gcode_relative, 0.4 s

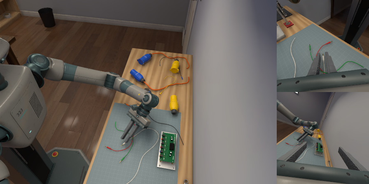R 666 -306 1072, 27 95 -18, 94 -22 25, 128. L 544 44 865, -48 -53 -70, -74 67 0, 19. Camera 654 -535 1852, -5 69 -72, 100 8 1

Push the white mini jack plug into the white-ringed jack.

T2 G91 G1 X-1.8 Y-2.3 Z-19.7
